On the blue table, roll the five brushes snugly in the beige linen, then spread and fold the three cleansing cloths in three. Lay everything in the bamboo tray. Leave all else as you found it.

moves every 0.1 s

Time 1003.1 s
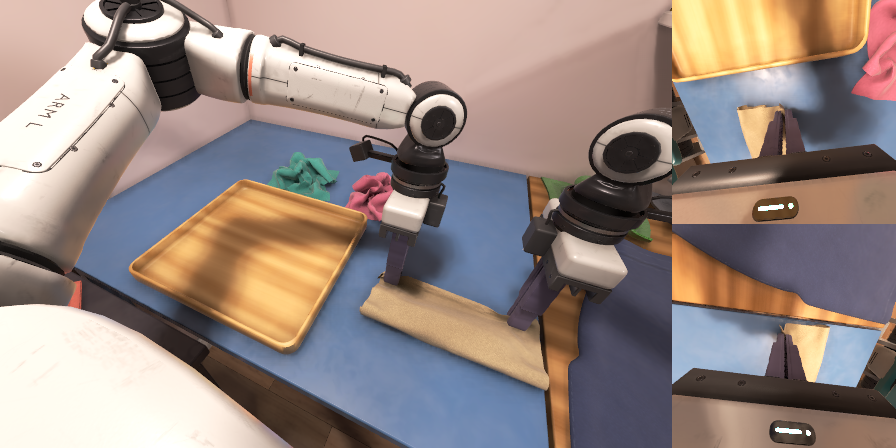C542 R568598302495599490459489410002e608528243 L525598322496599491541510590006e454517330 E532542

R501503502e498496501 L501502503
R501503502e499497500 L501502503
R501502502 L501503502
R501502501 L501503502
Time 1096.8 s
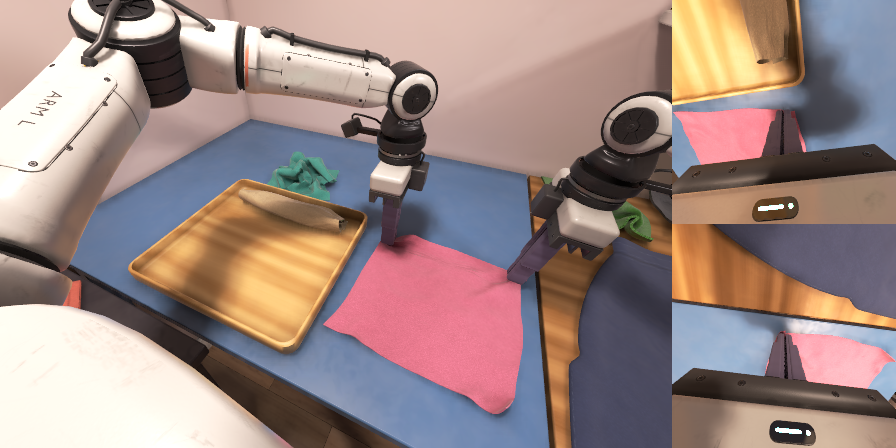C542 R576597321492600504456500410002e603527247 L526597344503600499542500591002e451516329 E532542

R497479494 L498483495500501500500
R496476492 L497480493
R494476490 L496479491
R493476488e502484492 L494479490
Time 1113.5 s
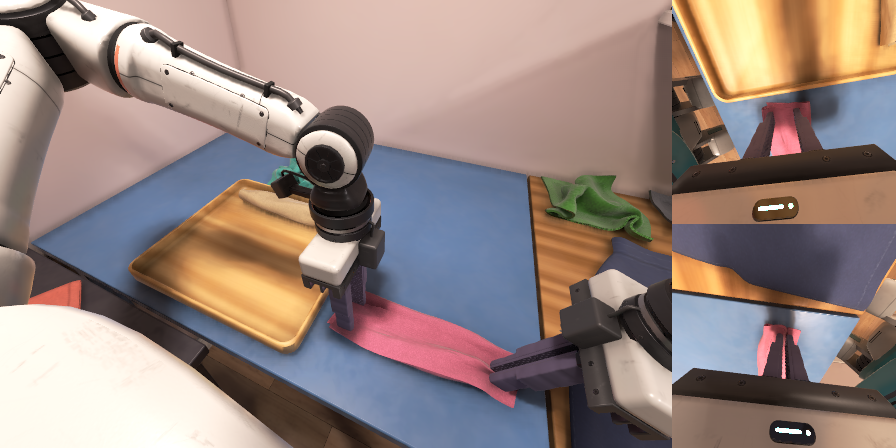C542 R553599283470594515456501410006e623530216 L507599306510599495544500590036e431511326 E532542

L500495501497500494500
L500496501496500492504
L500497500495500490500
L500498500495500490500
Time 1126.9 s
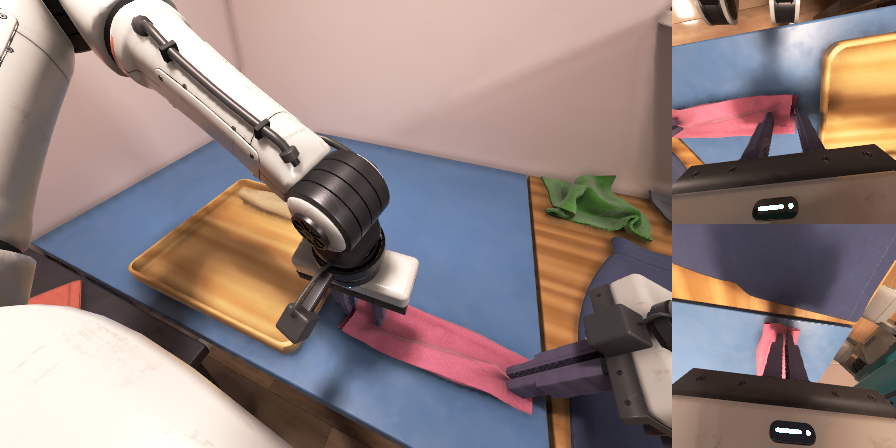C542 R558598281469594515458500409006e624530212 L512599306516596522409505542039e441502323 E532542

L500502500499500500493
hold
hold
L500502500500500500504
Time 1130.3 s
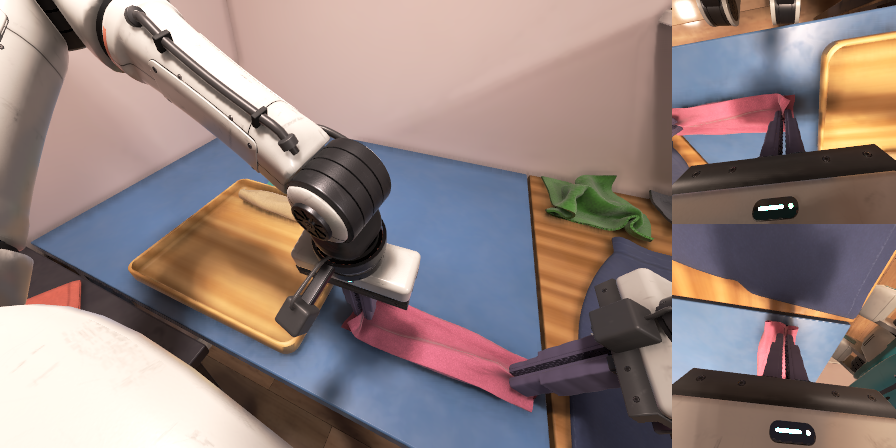C542 R558595281469594515458500409006e624529212 L512597306516597521409506542006e440502323 E532542

R500487501 L500486501
R500486501 L500485501
R500487501 L500486500
R500488500 L500487500
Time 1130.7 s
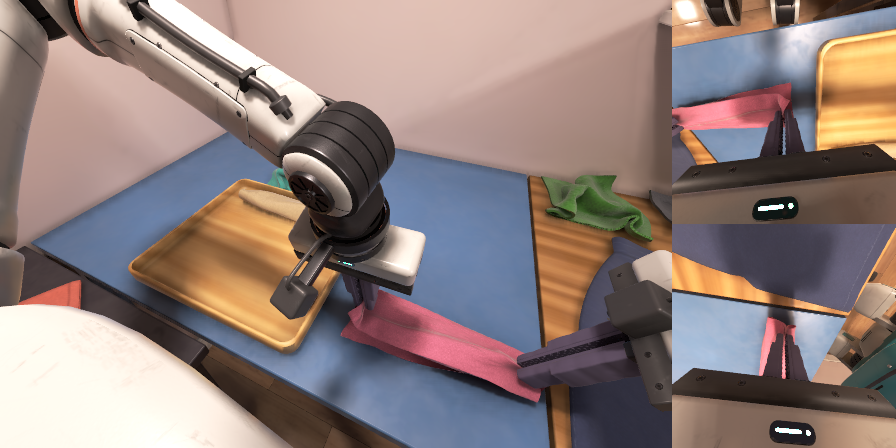C542 R558590281469594515458500409006e624527212 L512590306516597521409506542006e437500321 E532542

R500491500 L500490500
R500493501 L499493500
L500497501
hold
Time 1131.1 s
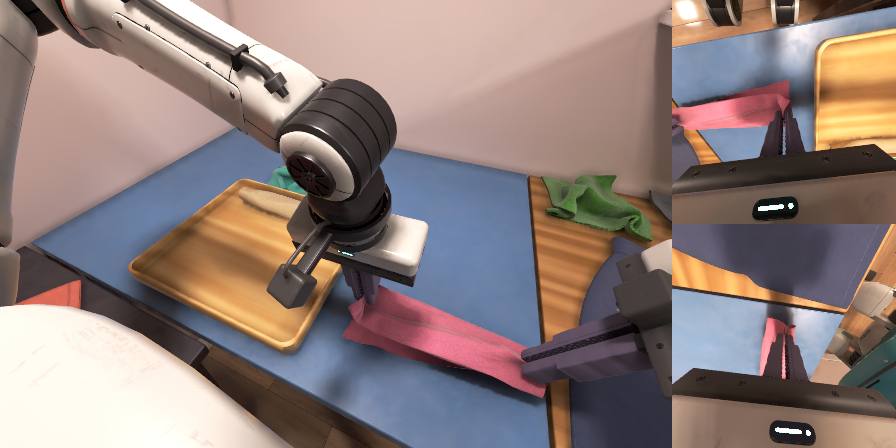C542 R558587281469594515458500409006e624526212 L512588307516597521409506542006e436499321 E532542

hold
hold
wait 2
R499494500 L499494501
R498487502 L498487502e494493495
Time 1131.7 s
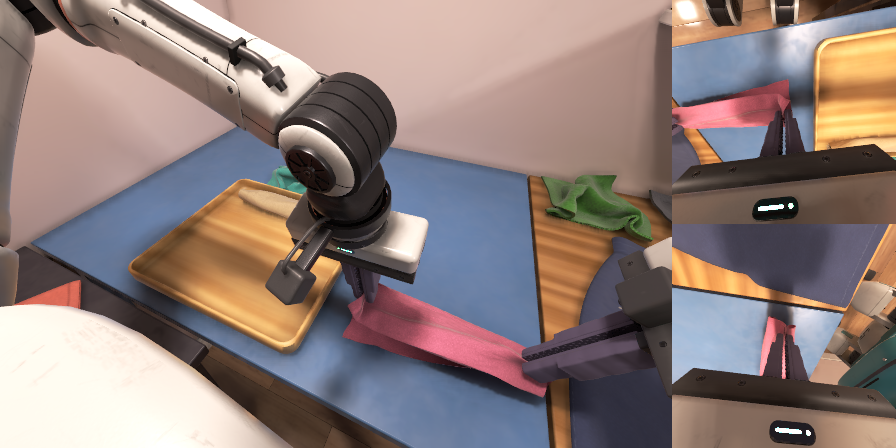C542 R557585281469594515458500409006e624525212 L512586307516597521409506542006e435499320 E532542

R498479504500500501500 L498479503
R497473505 L497473505
R495471506e495485505 L494471507
R491472508501500501500e493484508 L491472508
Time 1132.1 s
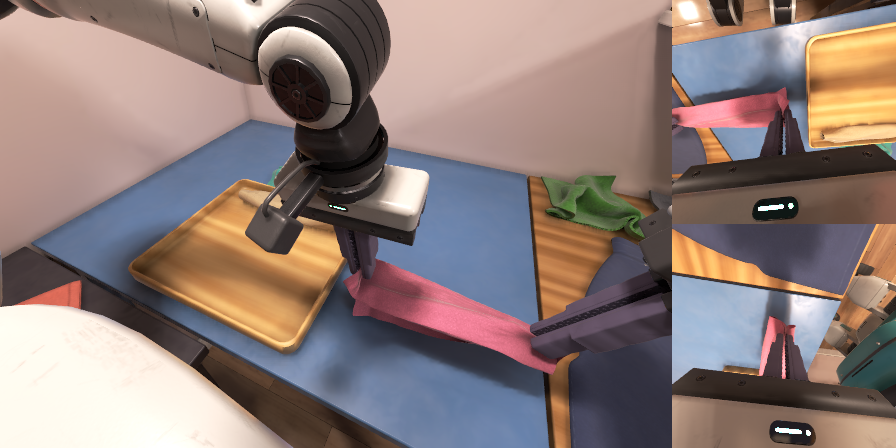C542 R555574284468594515458500409006e622520214 L510574309516597521409506542006e429496318 E532542

R486477511 L486477511
R480484514501500501500 L480484514
R475489517501500502500 L475490517
R472493518 L472494518
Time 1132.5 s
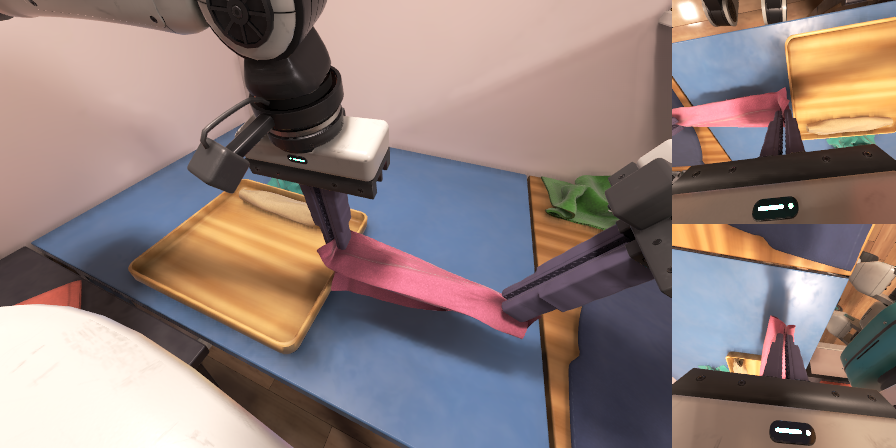C542 R546567290466593516458500409006e618516222 L500568316516597521409506542006e417500316 E532542

R470495519501500502500 L470495519501500501500e468517492
R470495519501500502500e484492524 L470496519e469518491
R470495519501500502500e483492523 L470496519e471521492
R470496519501500502500e482494523 L470496519e473523492
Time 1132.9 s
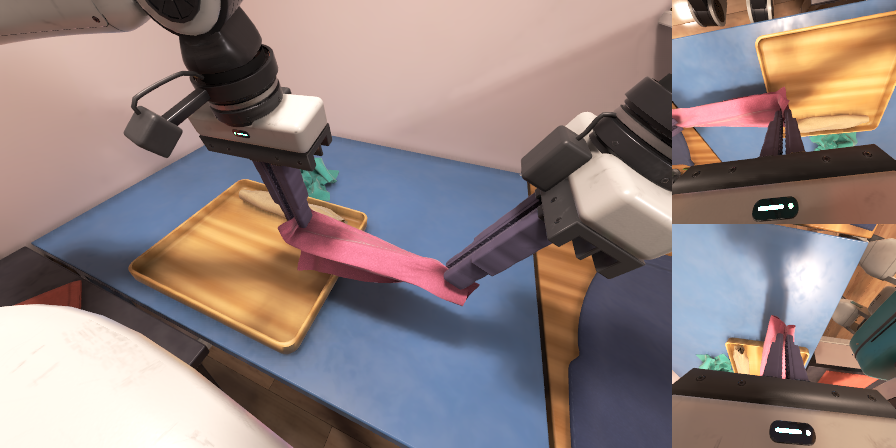C542 R532565299464592516458500409006e610513233 L487566324516596521410506542006e403510312 E532542

R470497519502500502500 L470496519e475523491
R470497518 L470497519e478523490
R469498517501500502500 L469499518e479524489
R469500517501500502500 L469501517
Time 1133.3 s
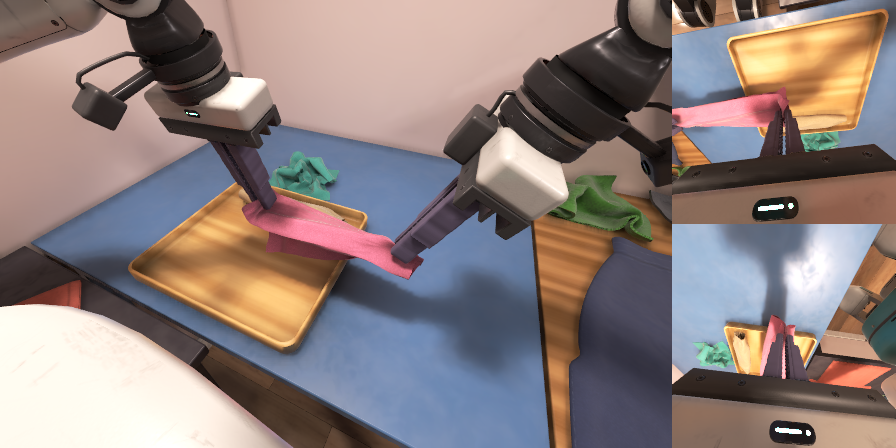C542 R519564307462591517458500409006e601511243 L473565332516596521410506542006e393521307 E532542

R469502517501500502500 L469502517
R468504517 L469503517
R468504516501500501500e476500518 L468504516
R469504516502500501500e476499516 L468505516
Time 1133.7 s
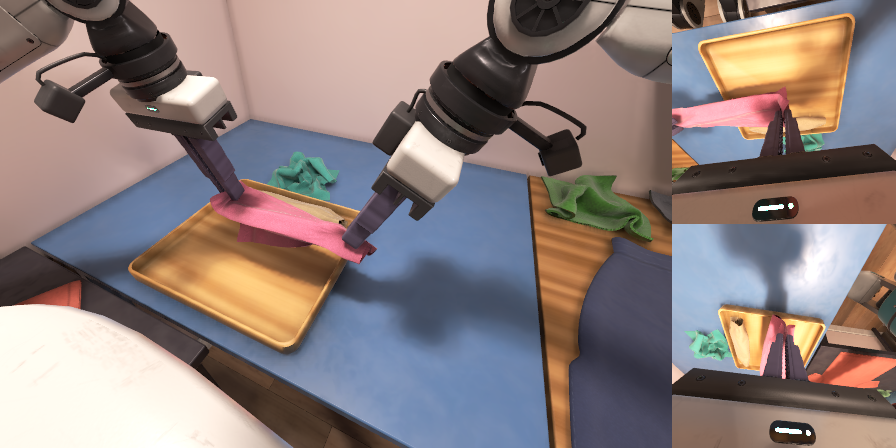C542 R505566314460590518459500409006e590512252 L459567339516596521410506542006e386533302 E532542

R469504516502501502500e476501515 L469505516
R469505516e474503515 L469505516
R471504515501500501500e474503514 L470504515
R474503514501500501500e477503511 L473503513
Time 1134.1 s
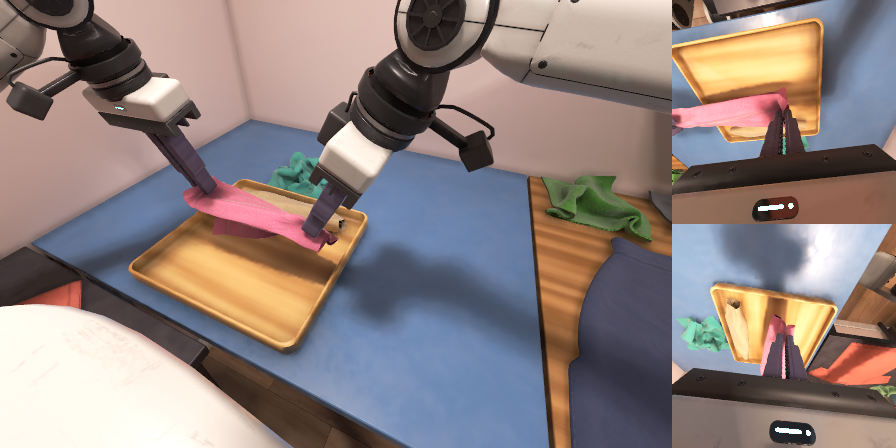C542 R491568321459589519458500409006e578513259 L446569346516596521410506542006e382542297 E532542

R480502510e482503508 L480503510
R486502507501500501500e488502505 L486502507
R493501504 L493501504
hold
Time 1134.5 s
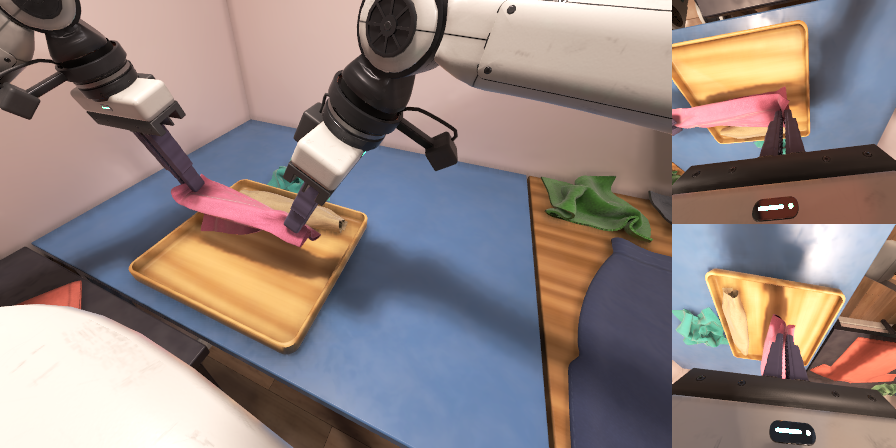C542 R486568323458588520458500409006e572514262 L440570349515596521409505542006e381546295 E532542

hold
hold
hold
R501501503 L501501502
R503503506 L502502505
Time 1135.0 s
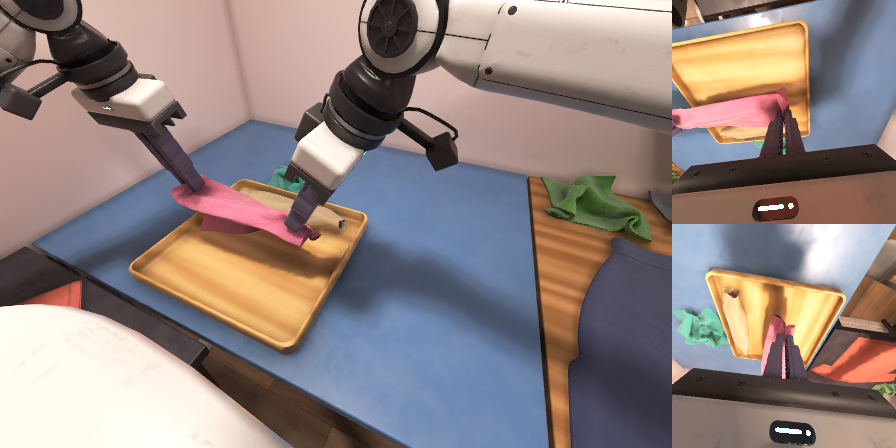C542 R486569324458588520458500409006e572514262 L441570349515596521409505542006e381546295 E532542

R505505510 L503505508
R506506513 L504507510
R507508515 L505508512
R507509515 L505509512
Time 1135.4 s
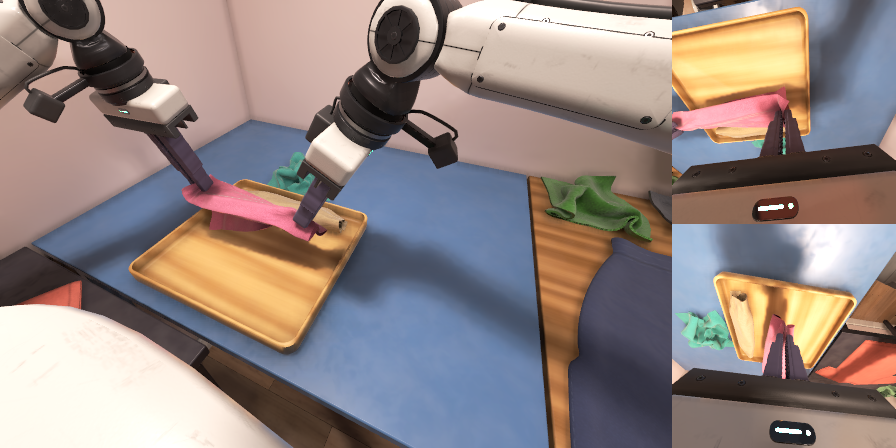C542 R489571329458588520458500409006e571517264 L442573353515597521409505542006e381543297 E532542

R506510514 L505509510
R505512512 L504511508
R503513509 L503513506
R502514506 L502514505
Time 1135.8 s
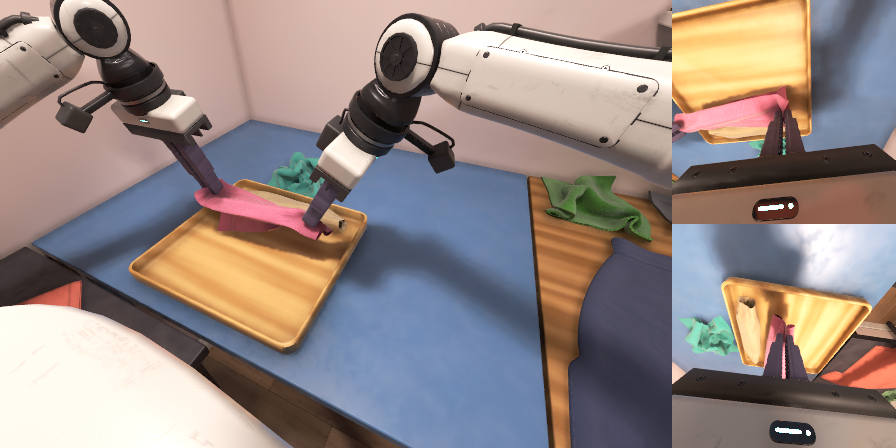C542 R491576335458588520458500409006e569522265 L444577357515597521409505542006e382542297 E532542

R502515505 L501516504
R502516504e500506501 L501516503
R502516504e499504501 L501515503
R502514504e500507501 L502514503
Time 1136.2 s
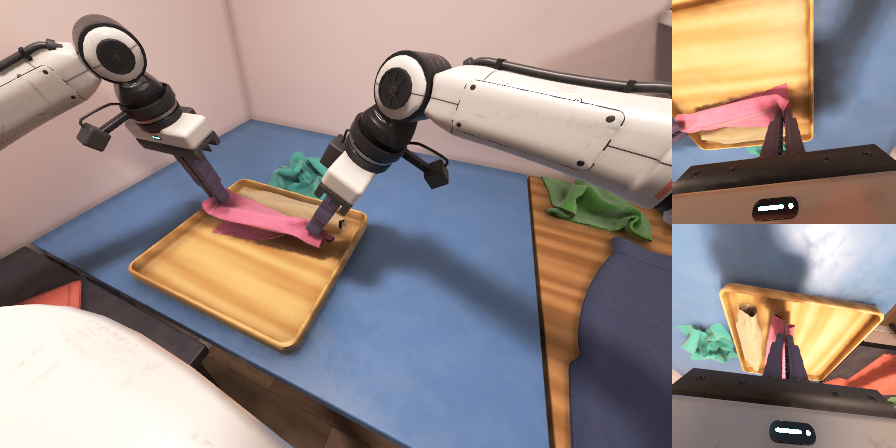C542 R492583337458588520458500409006e569524266 L445584359515597521409505542006e381543297 E532542

R501513502e500508502 L501514501
R501513501e501507501 L500513500
R500512500e500504501 L500511499
R500510499e501505501 L499510499
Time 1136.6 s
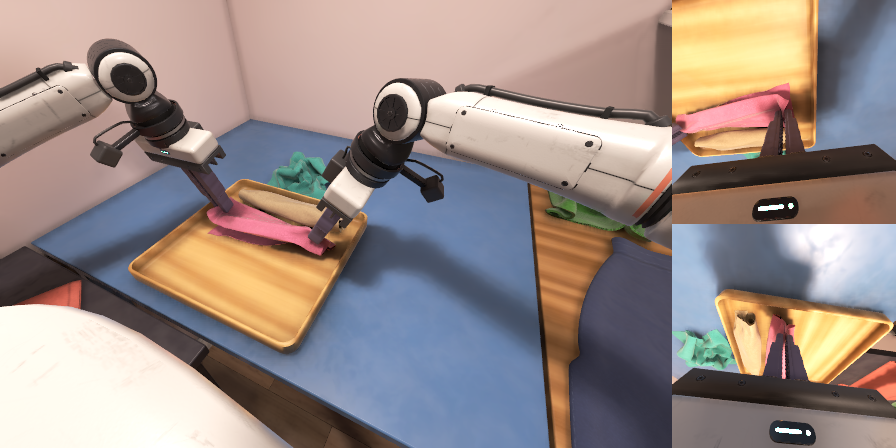C542 R492589337458588520458500409006e569527266 L445590359515596521409505542006e381545296 E532542

R499509498e502505500 L499510498
R499510498e502505500 L499510498
R499510498e501503500 L499509498
R499508498 L499508498
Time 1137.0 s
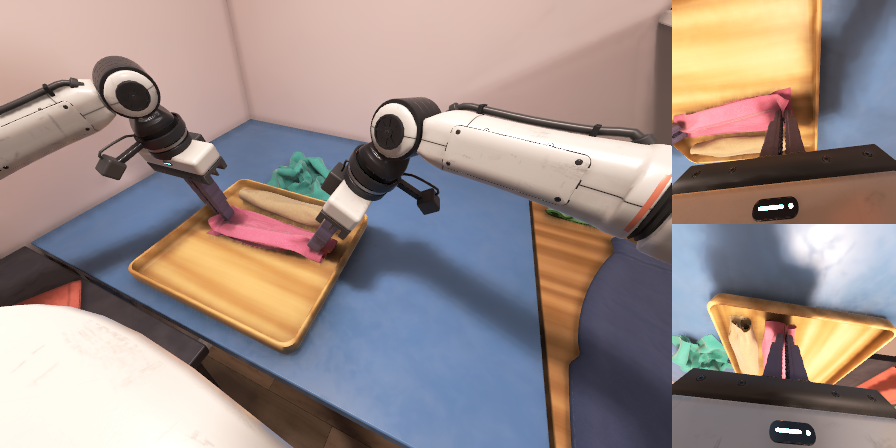C542 R491593336458588520458500409006e570529266 L444594358515596521409505542006e380546294 E532542

R499506499 L499507499
R500504499 L500504499
R500502499 L500502499
hold
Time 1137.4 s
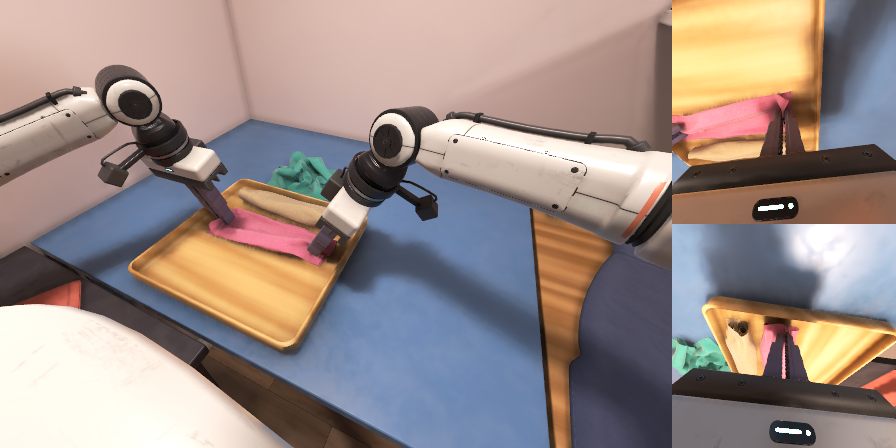C542 R491595336458588520458500409006e570530267 L444596357515596521409505542006e380547293 E532542

hold
R500501500 L500501500
R500502500
R500503500 L500502500500500501500
R500503500500500500508 L500502500500500501509
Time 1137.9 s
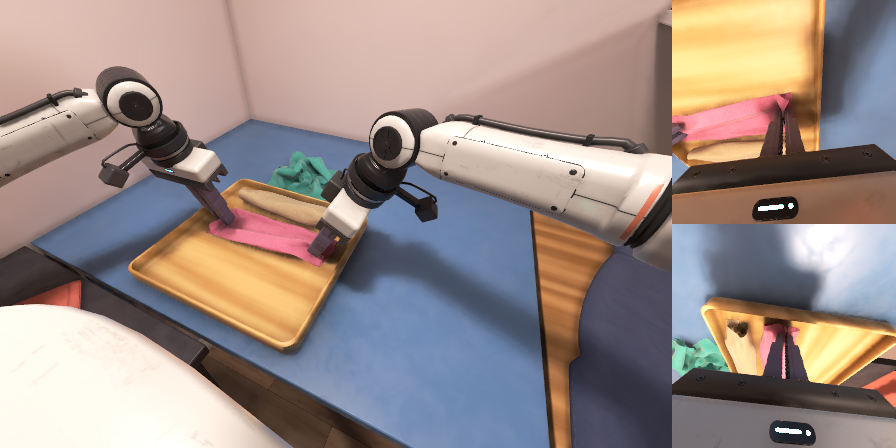C542 R491596336458588520458500409006e570530267 L444597357515597521409505542006e380547293 E532542

R500503499 L499501501501500501500
R500502499500500500510 L498501501501500500510
R500501499500500500504 L498501501500500500505
L497500502500500500504
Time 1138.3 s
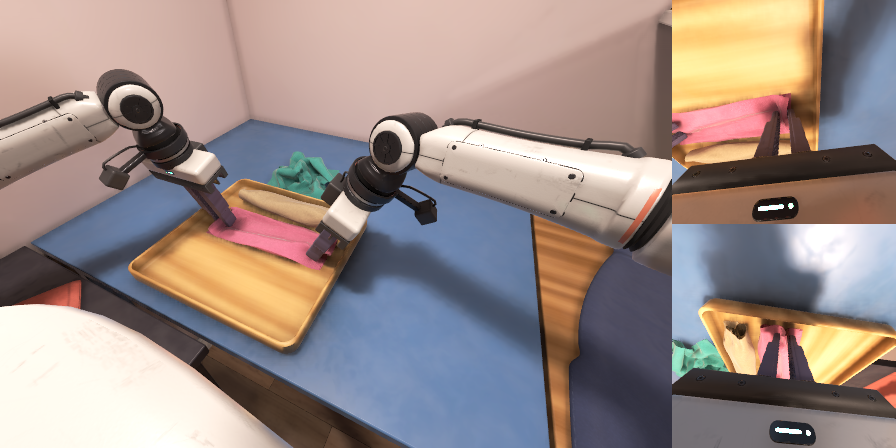C542 R491597335458588520458500409016e570531267 L444597358514596522409504542016e380547293 E532542

L497499502
R500500499500500500509 L496500501500500500515
L497500501
R500500499500500500521 L497500502500500500513
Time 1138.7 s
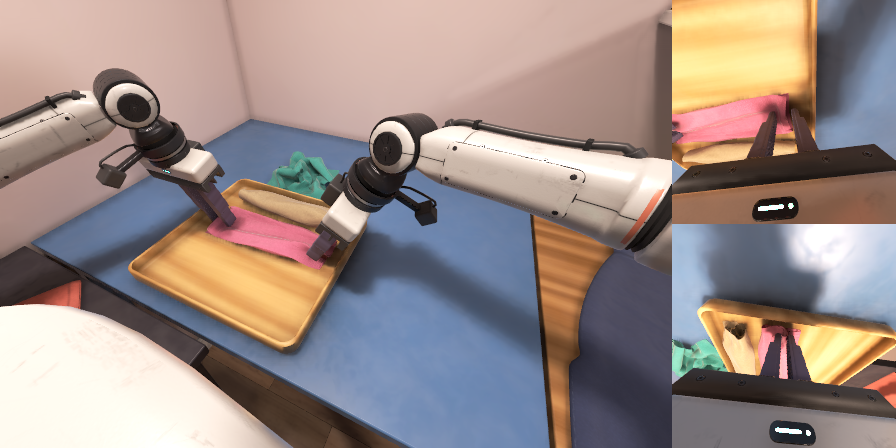C542 R491597335458588520458500409011e570531266 L442597358514596522409504542028e380548293 E532542

R499500499 L497500502
R499500499500500500525 L497500501500500500505
L497500501
L498500501
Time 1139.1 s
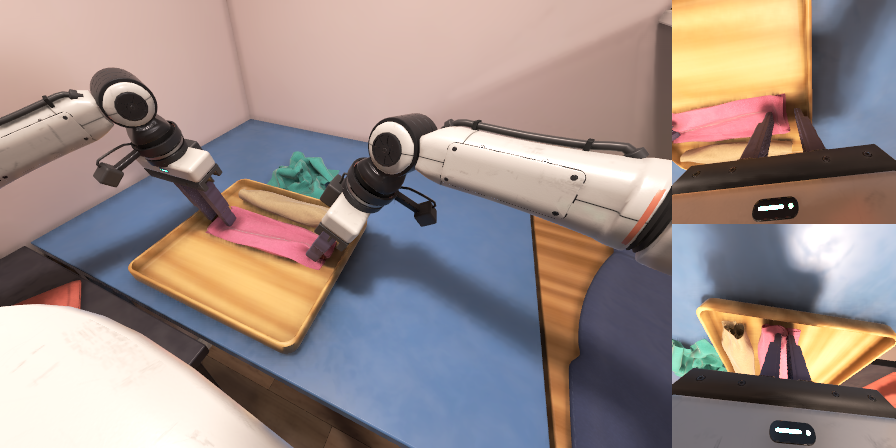C542 R491597335458588520458500409011e571531266 L441597359515596522409504542040e379548292 E532542

hold
hold
hold
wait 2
R500498499 L500498500
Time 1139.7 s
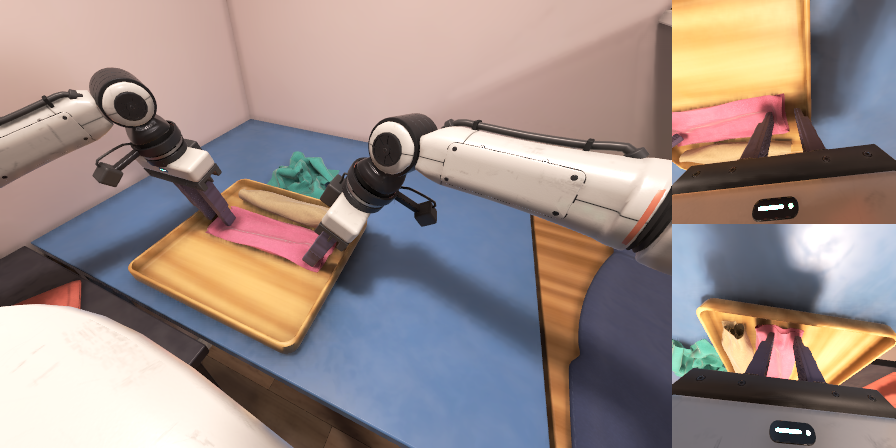C542 R491597335457588520458500409036e571531266 L441597359514596522409504542040e379548292 E532542

R501495499 L499495500
R502492498 L499492500
R502490498 L500491499
R503489498 L500490499
